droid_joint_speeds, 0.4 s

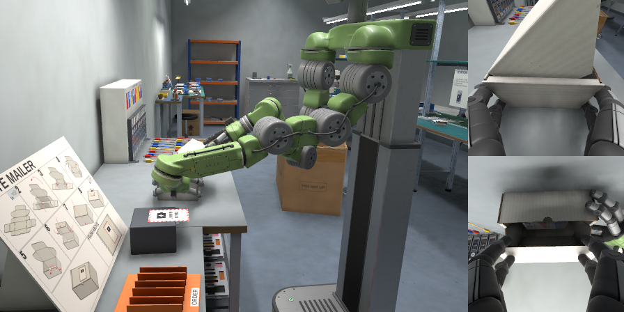R joints -38 -7 24 121 106 114 82, 517 -46 148, 81 -13 -58, 15 99 0, 111, tips 19 -63 147, 18 64 147, -18 64 147, -18 -64 147. L joints 6 40 32 9 96 -119 24, 622 46 39, -12 -84 -53, -99 14 0, 126, tips 19 74 145, 18 -80 141, -18 -77 145, -18 69 148. Torso joints 622. Base. Camera 639 1260 478, -16 -95 -26, -99 16 3

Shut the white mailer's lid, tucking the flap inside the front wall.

[-0.07, -0.12, -0.40, 0.04, 0.06, -1.02, 0.86, 0.11, -0.001, -0.002, -0.003, 0.000, 0.000, 0.000, 0.000, 0.000, 0.000, 0.000, -0.003, -0.001, 0.00, 0.01, -0.01, 0.00, 0.00, 0.00, 0.00, 0.02, 0.000, 0.000, 0.000, 0.000, 0.000, 0.000, 0.000, 0.000, 0.000, 0.000, 0.000, 0.000, 0.000, 0.000, 0.000, 0.000]
